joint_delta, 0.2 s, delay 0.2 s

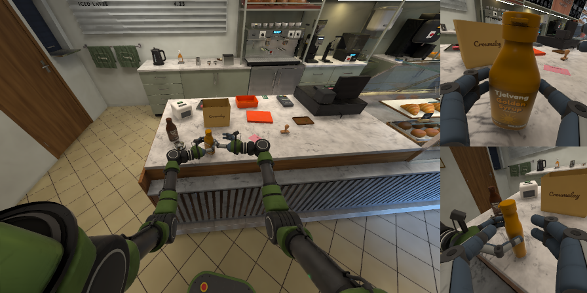R joints -13 36 68 84 -83 25, 731 139 178, 57 80 -17, 80 -59 -9, 52, tips 0 -35 145, 12 34 147, -12 34 147. L joints 16 22 76 84 -76 13, 771 221 104, 94 -33 -9, -33 -94 0, 66, tips 0 42 145, 12 -41 146, -12 -41 146. Torso joints 607. Camera 117 17 717, 71 14 -69, 20 -98 0

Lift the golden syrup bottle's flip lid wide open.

R487537431505497468501t500500500i500500500m500500500 L494499499508458494485t500471494i500524496m500524496
